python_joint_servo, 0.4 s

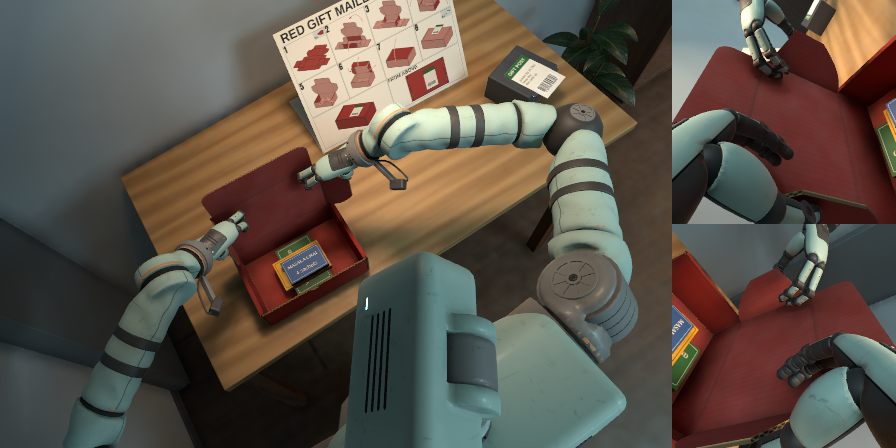R joints 68 60 -52 112 90 -53 3, 526 -76 977, 33 13 -94, 27 94 22, 61, tips 14 1 104, 18 73 106, 3 76 106. L joints 58 65 -41 117 89 -57 5, 520 131 975, 33 -10 -94, -37 90 -23, 45, tips 13 -11 106, 18 -67 106, 3 -72 105. Torso joints 217. Base. Camera 53 77 1811, 41 -13 -90, -53 -84 -12
right.servo_j([1.192, 1.041, -0.902, 1.958, 1.564, -0.933, 0.054])
right.gripper.move(0.061)
right.move_thumb(0.014, 0.001, 0.104)
right.move_index(0.018, 0.073, 0.106)
right.move_middle(0.003, 0.076, 0.106)
left.servo_j([1.009, 1.129, -0.716, 2.035, 1.551, -1.001, 0.095])
left.gripper.move(0.045)
left.move_thumb(0.013, -0.011, 0.106)
left.move_index(0.018, -0.067, 0.106)
left.move_middle(0.003, -0.072, 0.105)
torso.move(0.217)
base.move(0.000, 0.000, 0.000)

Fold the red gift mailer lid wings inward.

right.servo_j([1.227, 1.113, -0.804, 1.836, 2.080, -1.015, -0.382])
right.gripper.move(0.055)
right.move_thumb(0.013, 0.005, 0.105)
right.move_index(0.018, 0.073, 0.105)
right.move_middle(0.004, 0.073, 0.105)
left.servo_j([1.033, 1.191, -0.632, 1.893, 2.048, -1.075, -0.427])
left.move_thumb(0.013, -0.006, 0.104)
left.move_middle(0.003, -0.067, 0.106)
